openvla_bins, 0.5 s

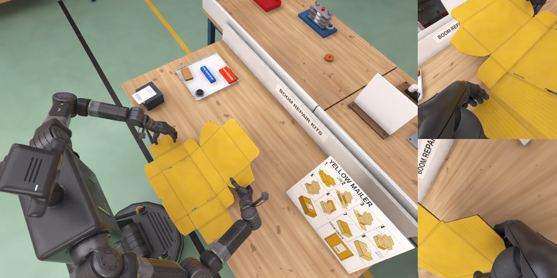R 126 191 1221, -58 -64 50, 58 11 81, 52, tips 15 14 124, 21 80 125, 4 81 126, -12 81 122, -28 83 109. L -225 12 1369, 4 63 78, -98 18 -10, 78, tips 15 0 124, 21 -93 126, 4 -93 125, -12 -94 122, -28 -94 107. Base. Camera 2060, 1 -46 -89

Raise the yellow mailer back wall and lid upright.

127 129 127 128 128 128 138 128 128 128 128 128 128 128 128 128 128 128 128 128 128 128 124 141 150 127 127 127 208 128 128 128 128 128 128 128 128 128 128 128 128 128 128 128 128 128 128
